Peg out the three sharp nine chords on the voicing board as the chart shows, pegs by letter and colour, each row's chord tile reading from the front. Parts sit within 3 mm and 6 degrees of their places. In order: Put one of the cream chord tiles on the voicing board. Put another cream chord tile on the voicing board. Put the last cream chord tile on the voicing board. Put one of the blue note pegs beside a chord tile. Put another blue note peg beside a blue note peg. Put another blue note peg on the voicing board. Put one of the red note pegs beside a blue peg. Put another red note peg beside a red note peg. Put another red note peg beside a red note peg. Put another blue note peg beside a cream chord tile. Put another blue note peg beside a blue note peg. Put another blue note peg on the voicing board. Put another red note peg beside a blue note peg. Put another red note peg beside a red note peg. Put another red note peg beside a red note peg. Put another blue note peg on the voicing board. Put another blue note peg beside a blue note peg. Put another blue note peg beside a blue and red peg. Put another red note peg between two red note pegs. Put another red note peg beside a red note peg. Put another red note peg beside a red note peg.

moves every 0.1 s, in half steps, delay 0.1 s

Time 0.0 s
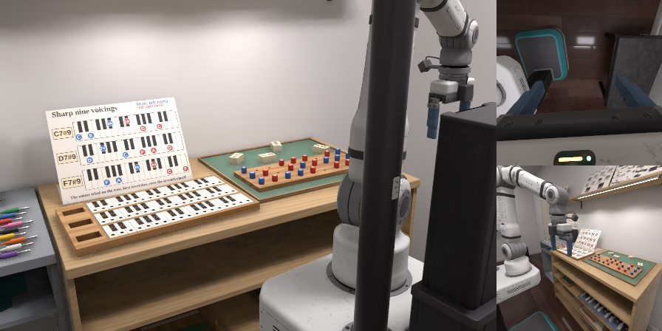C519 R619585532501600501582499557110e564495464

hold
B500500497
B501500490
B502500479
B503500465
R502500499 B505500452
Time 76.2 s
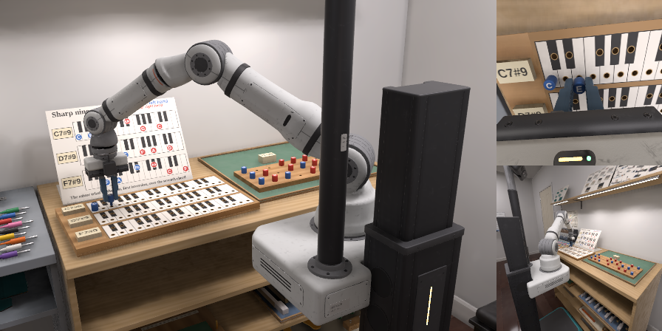C519 R397640566500600500586500551017e476541539

R500512500
R500514500
R500512500
R500510500
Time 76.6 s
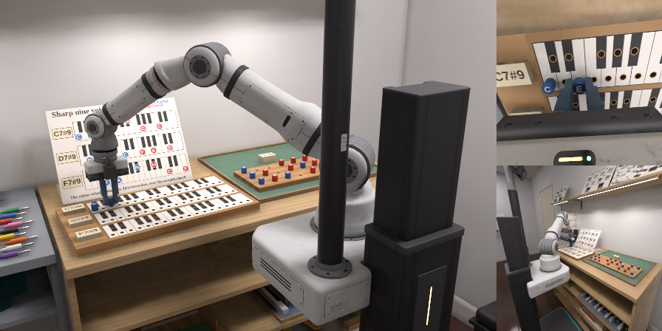C519 R397643566500600500586500551017e476542539

R500506500
hold
hold
R500500500502500499510
hold
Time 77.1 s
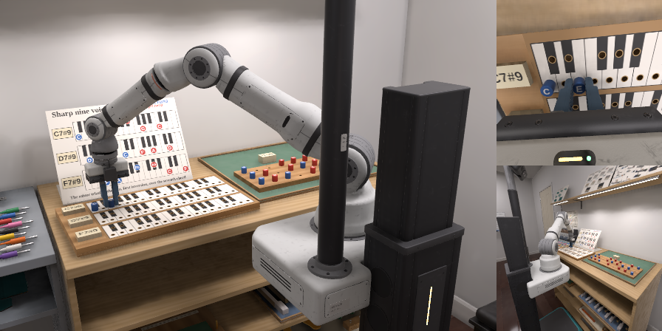C519 R397644566500600500586500551017e475542539

R500500500500500500500
hold
hold
R502494499
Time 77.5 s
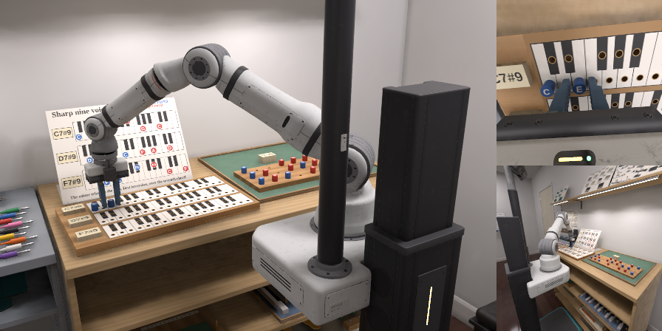C519 R397644566500600500586500551027e475542539

R500486500
R500476500
R503468501500500500504
R519462506
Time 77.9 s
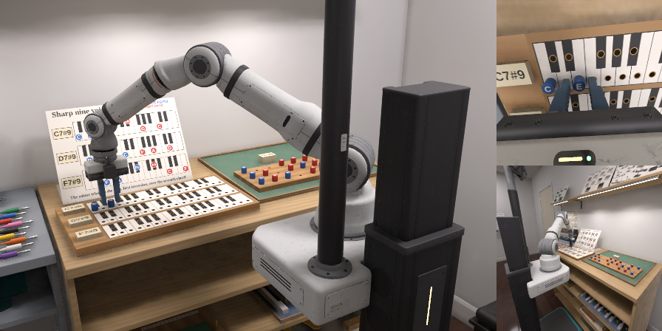C519 R397640566500600500586500551027e476540539

R540460514
R568470526
R588482536
R599492539
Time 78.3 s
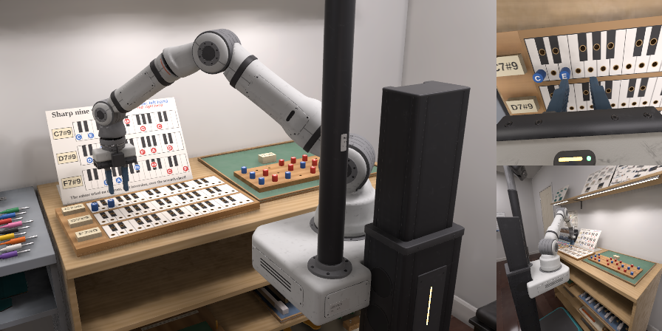C519 R408633571500600500586500551031e486529540

R601496538500502500500
R601498538
R602500540
R602500540
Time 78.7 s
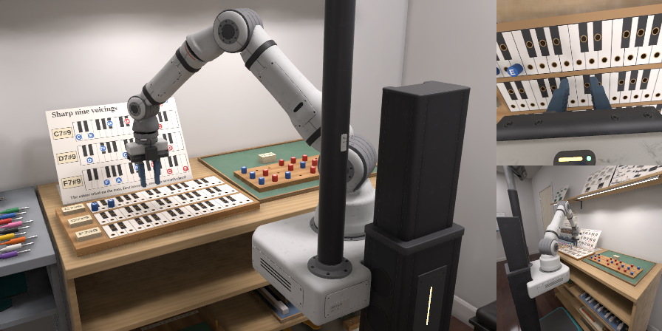C519 R430633580499600500587501550031e499520544

R601498538499502498500
R601498538
R601500538
R601500538
